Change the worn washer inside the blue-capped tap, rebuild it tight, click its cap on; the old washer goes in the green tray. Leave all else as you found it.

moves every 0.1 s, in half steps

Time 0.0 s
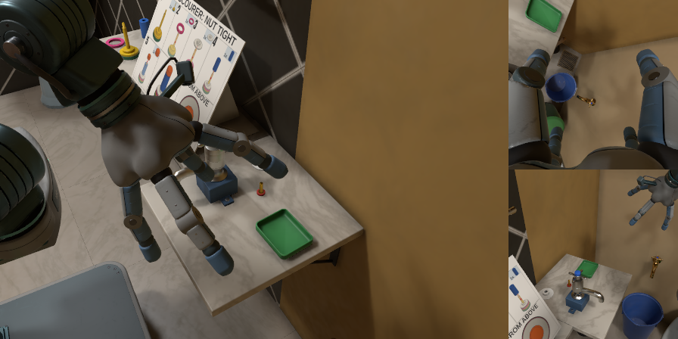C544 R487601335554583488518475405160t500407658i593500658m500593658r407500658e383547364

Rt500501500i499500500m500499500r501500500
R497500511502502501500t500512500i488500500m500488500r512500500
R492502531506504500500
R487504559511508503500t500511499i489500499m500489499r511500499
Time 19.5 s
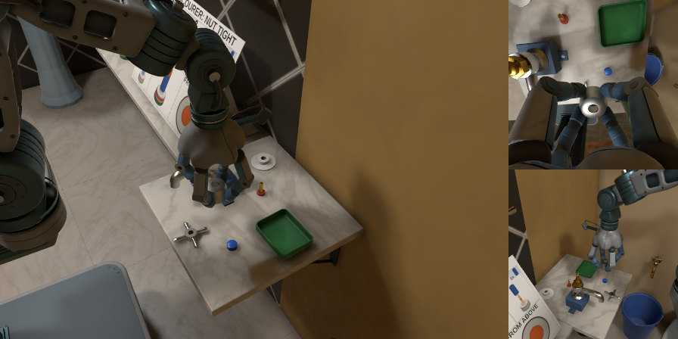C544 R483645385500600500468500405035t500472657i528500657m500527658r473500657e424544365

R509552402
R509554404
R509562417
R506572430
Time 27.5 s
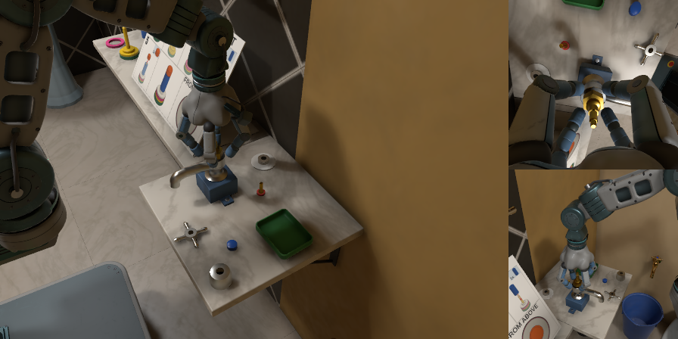C544 R480650418500600500400500503045t500468657i532500657m500532657r468500657e432549378

R500500500500546500500
R500500500500588500500
R500500500500610500500
R500500500500614500500
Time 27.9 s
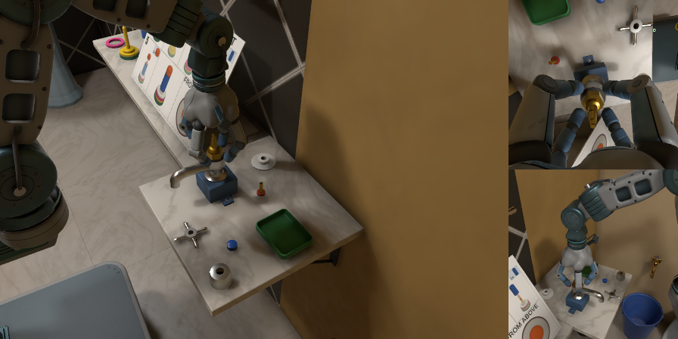C544 R480650418500600500410500544046t500467657i532500658m500532657r467500657e432548379

R500500500500614500500
R500500500500614500500e501502498
R500500500500614500500
R499500498500614500500
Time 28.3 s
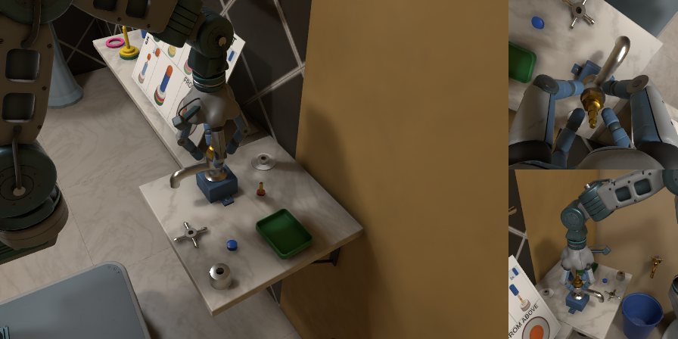C544 R480650418500600500483500599046t500467657i532500658m500532657r467500657e433548379

R500500500500614500500
R500500500500614500500
R500498500500614500500
R500500500500614500500
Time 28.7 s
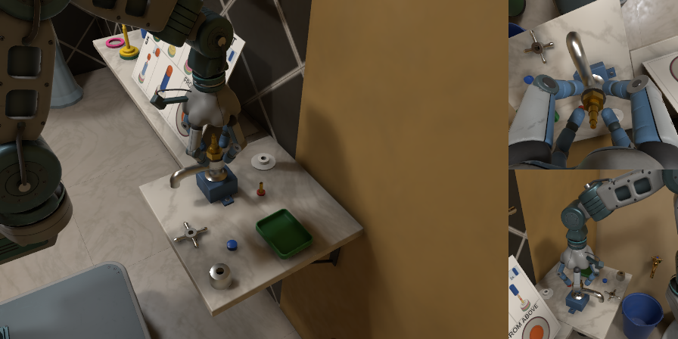C544 R480650418500600500562500579046t500467657i532500658m500532657r467500657e433547379

R500500500500614500500
R500500500500614500500e499502498
R500500500500614500500
R500500500500614500500
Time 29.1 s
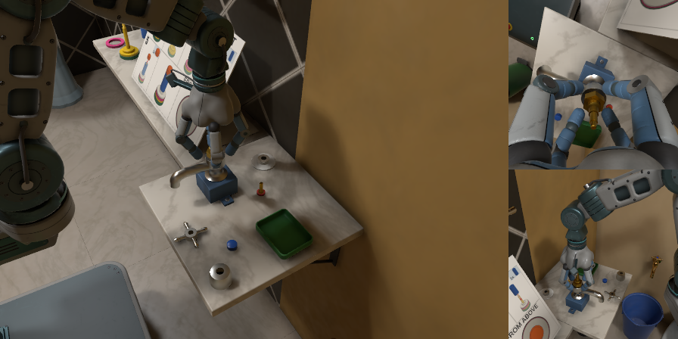C544 R480651418500600499600500507046t500467657i532500658m500532657r467500657e433547380

R501500502500614500500
R500500500500614500500
R500500500499614498500
R500500500499614498500
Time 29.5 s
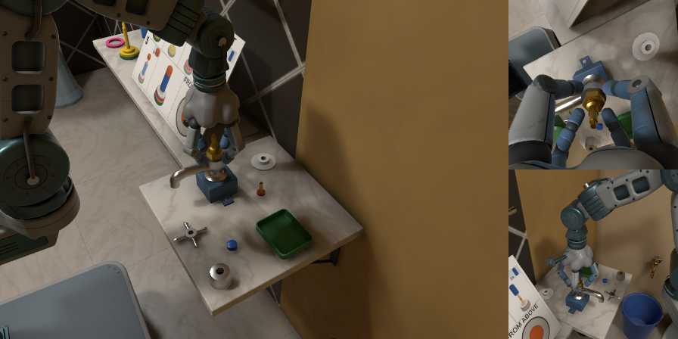C544 R480650418500600500572500431046t500467657i532500658m500532657r467500657e432546381

R500500500500614500500
R500500500500614500500e499500498
R500500500500614500500
R499500498500606500500
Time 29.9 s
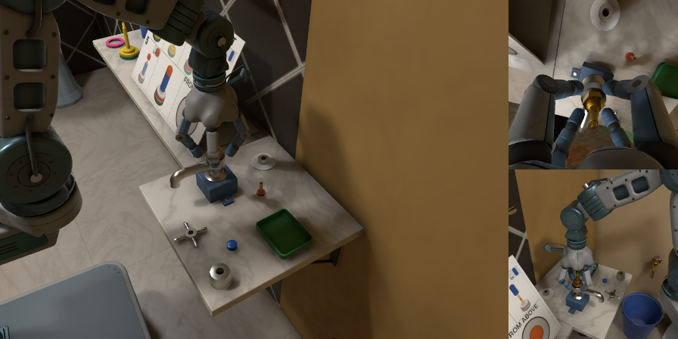C544 R480651418500600500507500400046t500467657i532500658m500532657r467500657e432546381

R500500500500566500500
R500500500500524500500
hold
R500500500500500500500t500506500i494500500m500495501r505500501
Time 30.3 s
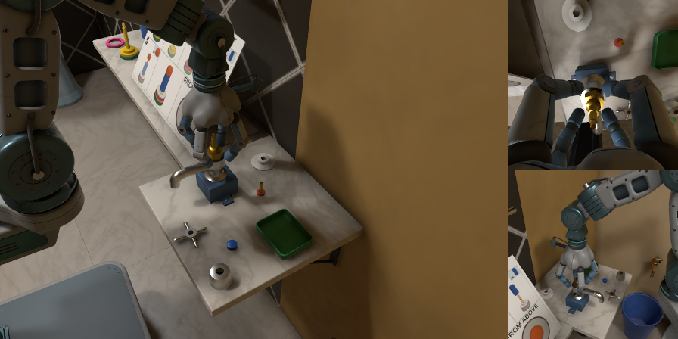C544 R480651418500600500468500405046t500467657i532500658m500532657r467500657e432546382

Rt500512500i488500500m500489501r511500501
Rt500512500m500489500r511500500
Rt500505500i494500500m500494500r506500500
Rt500502499i498500499m500497499r502500499
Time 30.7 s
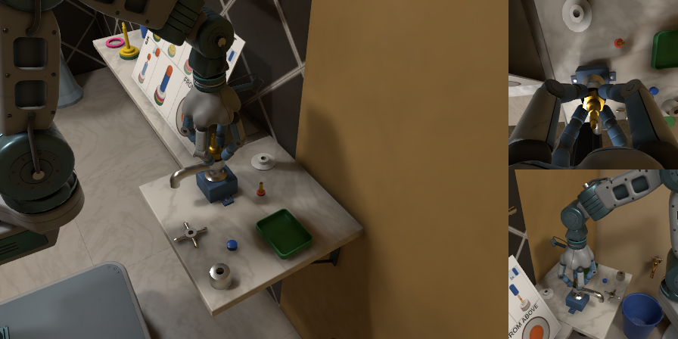C544 R480650418500600500468500405030t500476658i523500658m500525658r477500657e432546382

Rt500510495i485500493m500484493r513500494
Rt500518491i474500486m500473485r523500487
Rt500521489i470500482m500468481r528500484
R500500500500492500500t500522488i469500481m500467480r528500483
R500498500500454500500t500517491i476500487m500474486r521500488
R500498500500412500500t500518491i475500487m500473485r522500488
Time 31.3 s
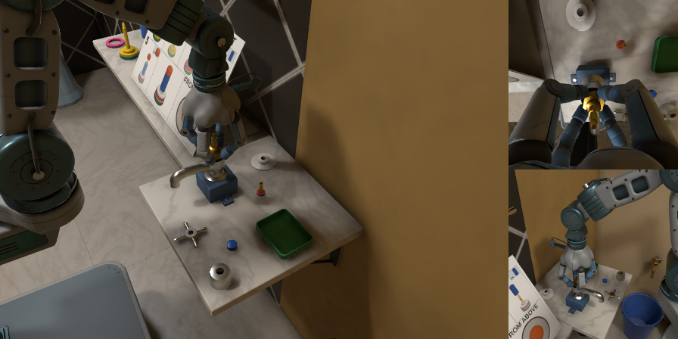C544 R480651418500600500480500402028t500477657i522500657m500524658r479500656e432546382

R500498500500390500500t500517492i477500488m500474486r521500489
R500500500501386502500t500519490i474500485m500471483r525500486
R500498500501384502500t500522488i470500482m500468480r528500483
R500498500501384502500t500524487i468500480m500465478r531500481
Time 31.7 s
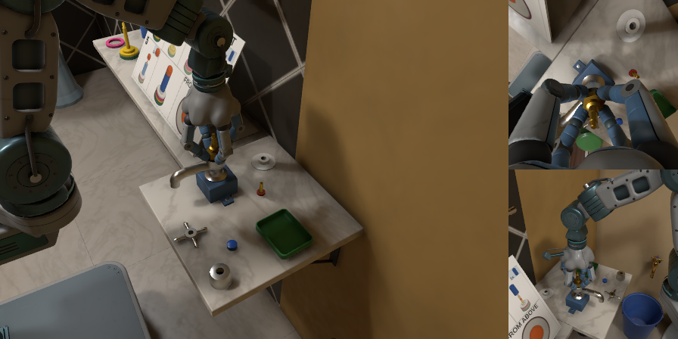C544 R480650418500600500558500418028t500477657i521500657m500523658r479500656e432546381

R500498500501386502500
R500498500500386500500
R500498500500386500500r530500481
R500498500500386500500
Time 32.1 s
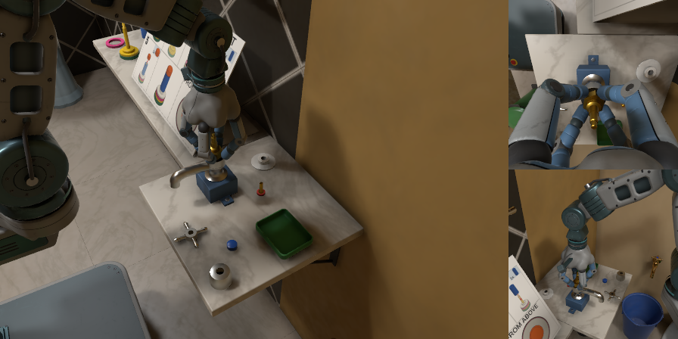C544 R480650418501600500599499488027t500477657i521500657m500523658r479500656e432546380

R500498500498384501500
R501498502498384501500e503508495
R501498502498386501500
R500498500500386500500
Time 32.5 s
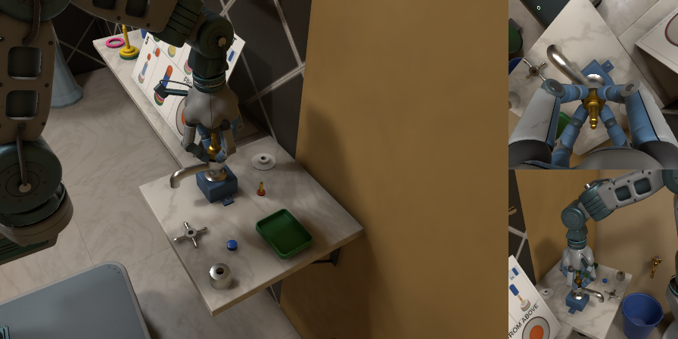C544 R481650418500600500575500566027t500477657i522500657m500523658r479500656e432548379

R498498501500386500500
R498498501500386500500
R498498501500386500500
R498498501498386501500
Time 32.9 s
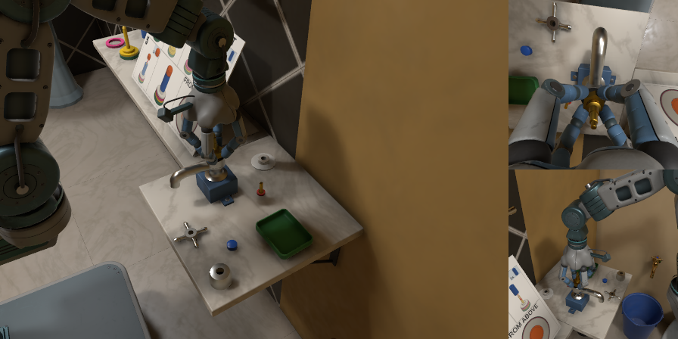C544 R481650418500600500502500600027t500477657i521500657m500523658r479500656e432548378

R498498501498384501500
R498498501500384500500
R498498501500386500500
R498498501500386500500t500518491i475500486m500472484r523500487
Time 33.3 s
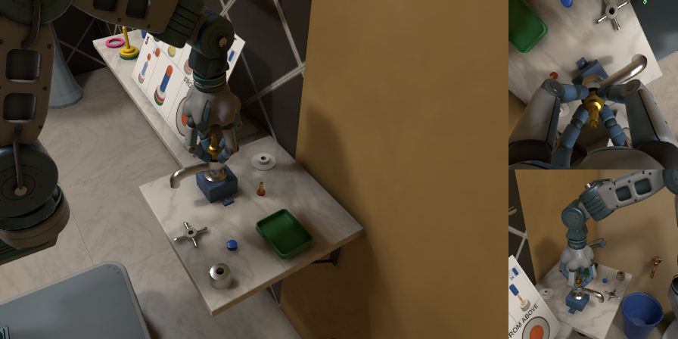C544 R481650418500600500427500568027t500477657i522500657m500523657r479500656e433548378

R498498501500386500500t500506497i491500496m500490495r508500496
R498498501500394500500t500499500i501500500m500501500r499500500
R498498501500432500500t500497500i503500500m500503500r497500500
R498498501500474500500t500496500i505500500m500505500r495500500
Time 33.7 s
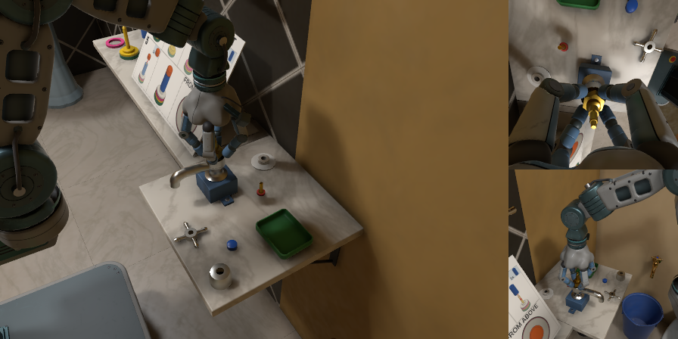C544 R480650418500600500400500505032t500474658i524500657m500526658r477500657e433548378

Rt500492499i509500499m500508499r490500500
R500500500t500492500i508500500r492500501
Rt500496500i505500500m500504500
R501500498500508500500
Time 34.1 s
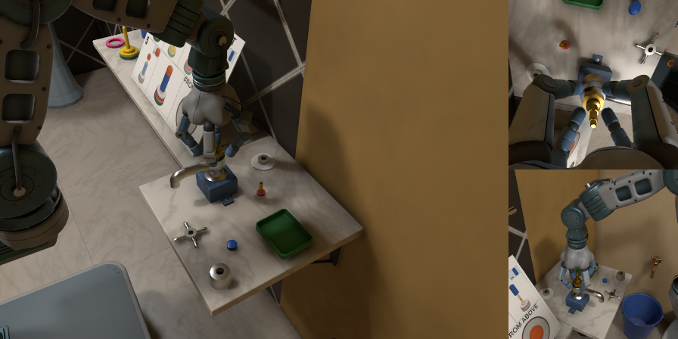C544 R480650418500600500400500503047t500467657i532500657m500533657r469500657e432548378

R499500498500546500500e501506496
R500500500500588500500r499500500
R500500500500610500500
R501500502500614500500
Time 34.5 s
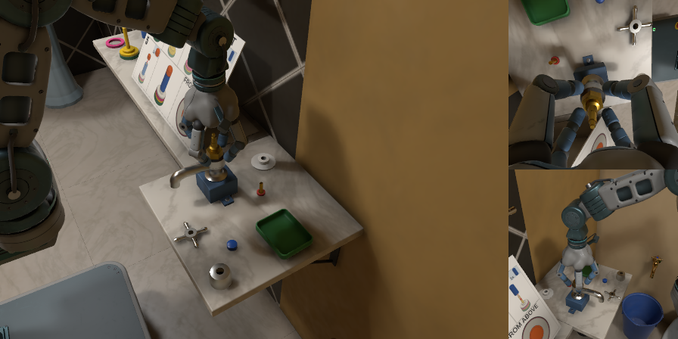C544 R480650418500600500415500553047t500467657i532500657m500533658r468500657e432549378

R500500500500614500500
R500500500500614500500
R500500500498614501500
R500500500498614501500
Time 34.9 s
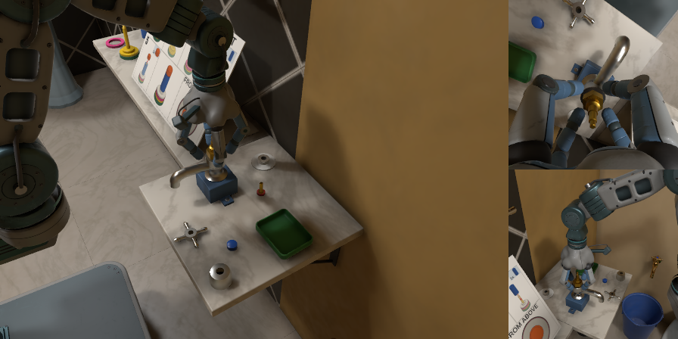C544 R480650418500600500483500599047t500467657i532500657m500533658r468500657e432548379

R500500500500614500500
R500500500500614500500e501502498
R500500500500614500500
R499500498500614500500
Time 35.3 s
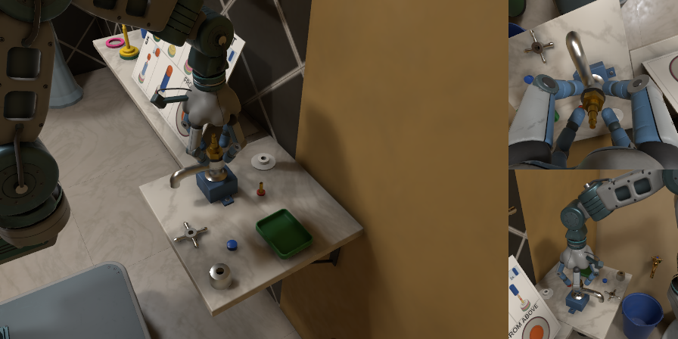C544 R480650418500600499553500585047t500467657i532500657m500533658r468500657e433548379

R500500500500614500500
R500500500500614500500
R500500500502614499500
R500500500502614499500
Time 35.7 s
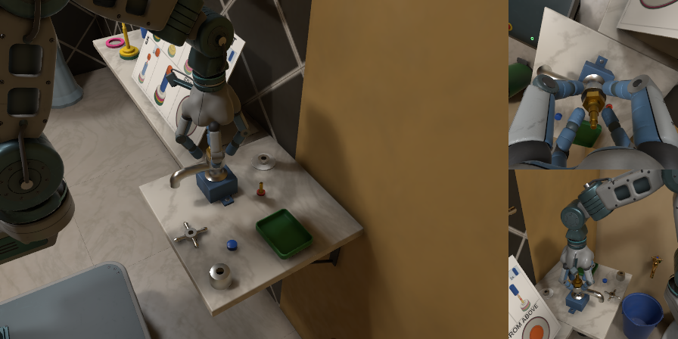C544 R480650418500600500600500507047t500467657i532500657m500533658r468500657e433547380

R500498500500614500500
R500500500500614500500
R500500500500614500500
R500500500500614500500e500502500
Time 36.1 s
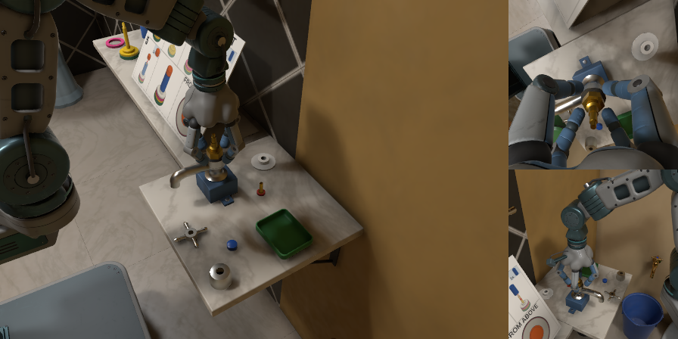C544 R480650418500600500572500431047t500467657i532500657m500533658r468500657e432546381

R500500500500614500500
R500500500500614500500
R500500500500612500500
R500500500500606500500
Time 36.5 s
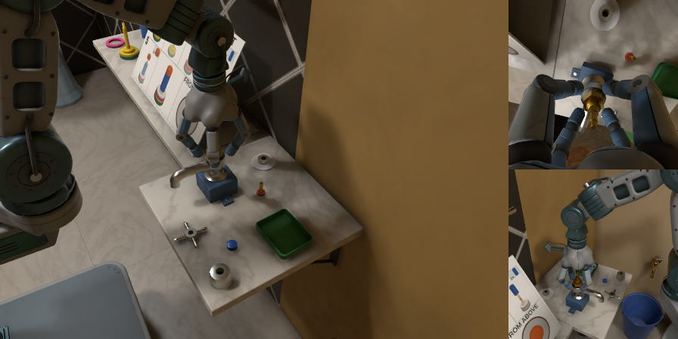C544 R480650418500600500497500400047t500467657i532500657m500533658r468500657e432546381

R500500500500568500500
R500498500500526500500
hold
Rt500505500i495500500m500494500r506500500
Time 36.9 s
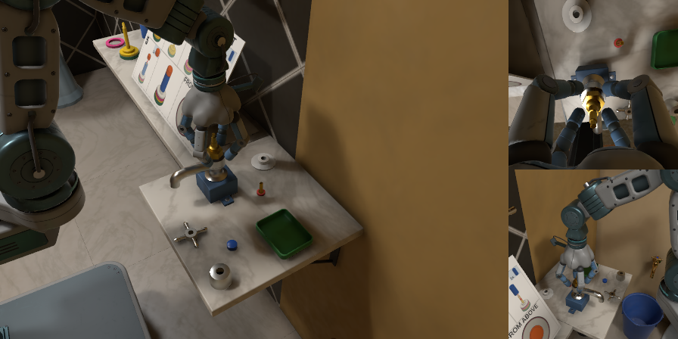C544 R480650418500600500467500406047t500467657i532500657m500533658r468500657e432545382

Rt500511500i489500500m500488500r512500500
Rt500511500m500488500
Rt500503499i496500499m500495498r505500498
Rt500509495i486500493m500484492r515500492
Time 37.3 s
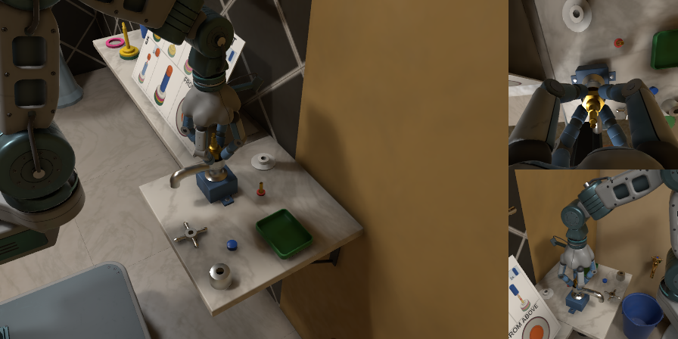C544 R480650418500600500467500405030t500476658i524500657m500524658r477500658e432545382

Rt500517490i474500485m500472483r526500484
R500500500500492500500t500522488i468500480m500467479r532500480
R500498500500454500500i469500481m500468480r531500481
R500498500500412500500
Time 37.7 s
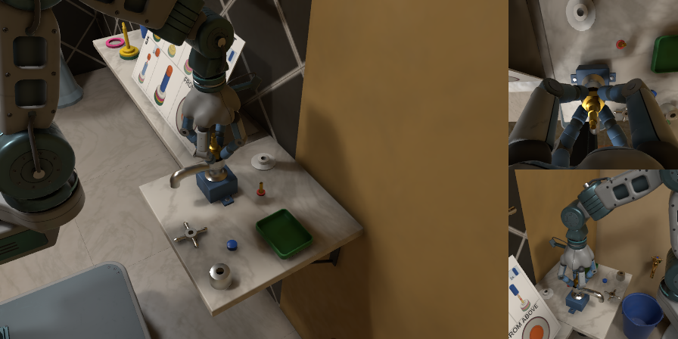C544 R480650418500600500480500402026t500477656i522500656m500522656r479500656e432545382

R500498500500390500500t500520490
R500498500500386500500
R500498500500386500500
R500498500500386500500e501506489
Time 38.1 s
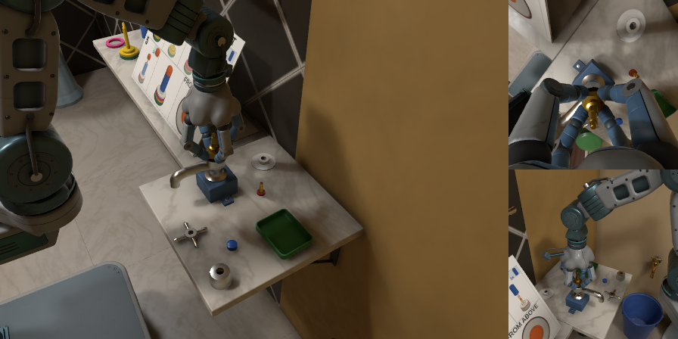C544 R480650418500600500558500418026t500478656i522500656m500522656r479500656e432546381

R500498500500386500500
R500498500501386502500
R498498501501386502500
R498498501500384500500
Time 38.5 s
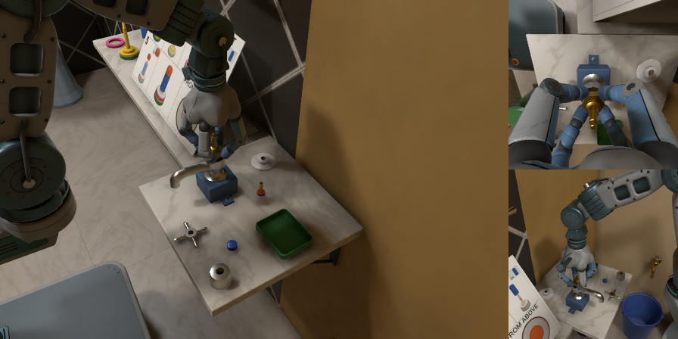C544 R481650418500600500599500488026t500478656i522500656m500522656r479500656e432547380

R498498501500384500500
R498498501500386500500
R498498501501386502500
R498498501500386500500
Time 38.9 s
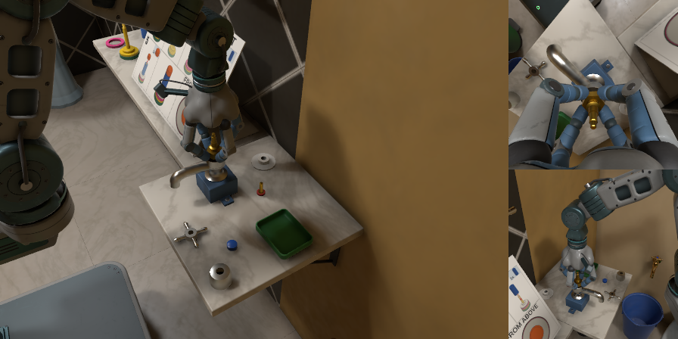C544 R481650418500600500575500566026t500478656i522500656m500522656r479500656e432547379

R498498501500386500500
R498498501500386500500
R498498501498386501500
R498498501500386500500e498506492
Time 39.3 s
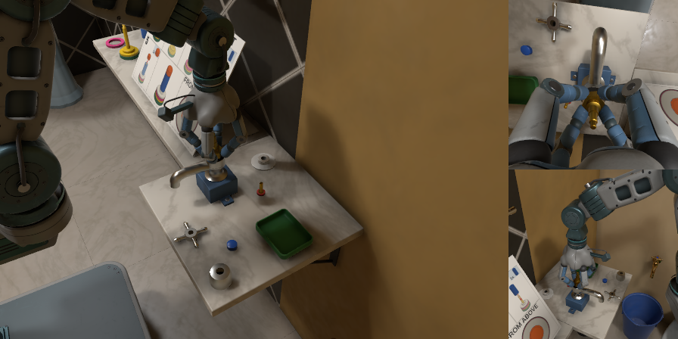C544 R481650418500600500502500600026t500478656i522500656m500522656r479500656e432547379

R498498501500386500500
R498498501500386500500
R498498501498386501500
R500498500500386500500t500515493i476500487m500475487r523500488
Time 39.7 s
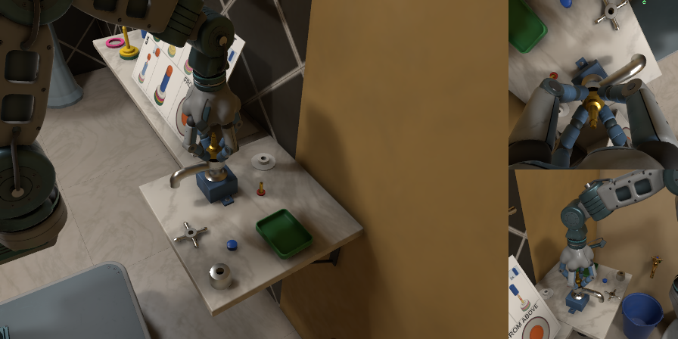C544 R480650418500600500427500569026t500478656i522500656m500522656r479500656e433548378

R500498500500386500500t500505497i492500496m500491496r508500496
R500498500500392500500t500499500i501500500m500501500r499500500
R500498500500432500500t500497500i503500500m500503500r497500500
R500498500500474500500t500495500i505500500m500505500r495500500
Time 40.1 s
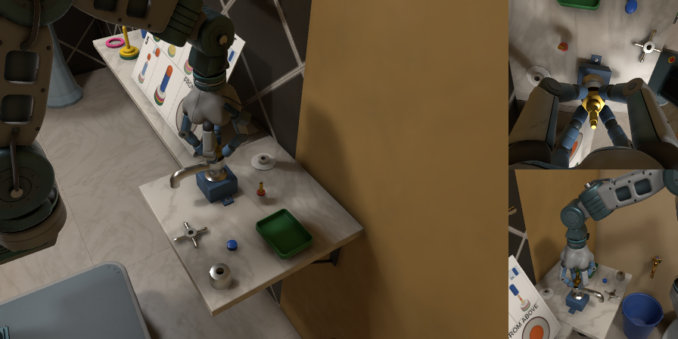C544 R480650418500600500400500508029t500476656i524500656m500524657r477500656e433549378

Rt500493501i507500500m500508500r492500500
Ri507500501r492500501
R500500500500510500500r495500501
R499500498500548500500t500498501
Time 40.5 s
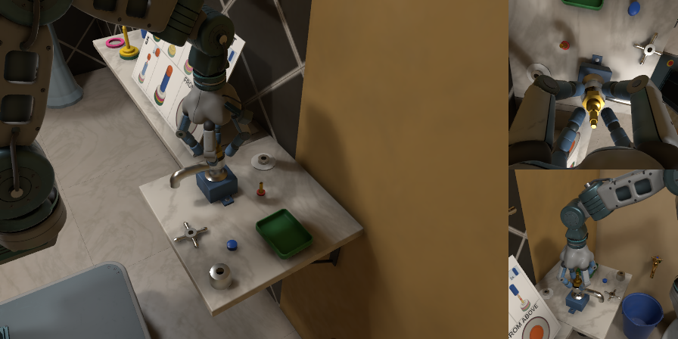C544 R480650418500600500400500505044t500469657i531500657m500532657r469500657e433548378

R499500498500588500500m500501501
R500500500499610498500e498500499
R501500502499614498500r499500500
R500500500500614500500
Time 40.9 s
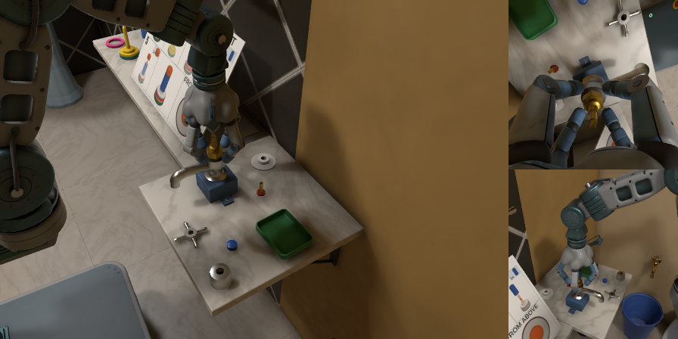C544 R480650418500600500429501570046t500468658i532500657m500533658r468500657e432548378

R500500500500614500500
R500500500500614500500
R500500500500614500500
R500500500500614500500
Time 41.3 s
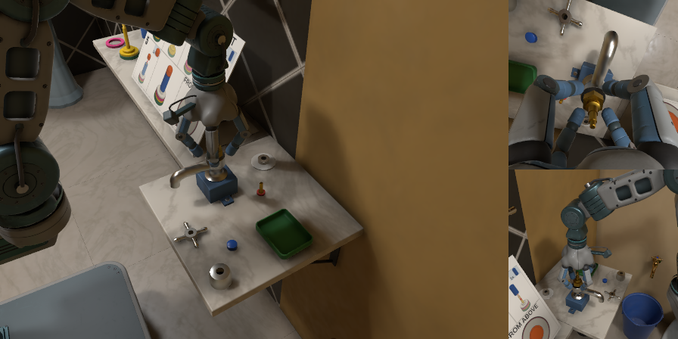C544 R480650418500600500504500600046t500468658i532500657m500533658r467500657e432547379

R500500500500614500500e499502496
R500500500500614500500
R499500498500614500500
R501500502502614499500
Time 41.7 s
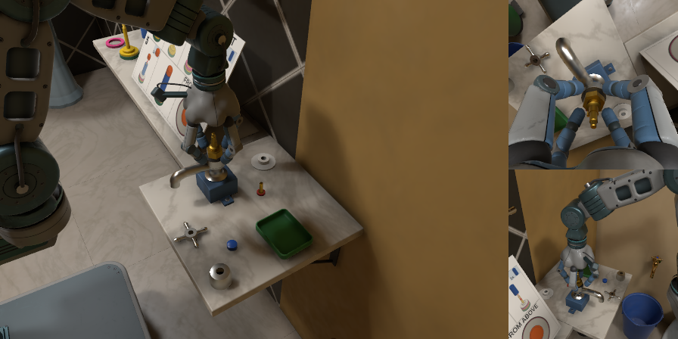C544 R480650418500600499577500564046t500468658i532500657m500533658r467500657e432548379

R500500500502614499500
R499500498500614500500
R500500500500612500500
R501500502500612500500
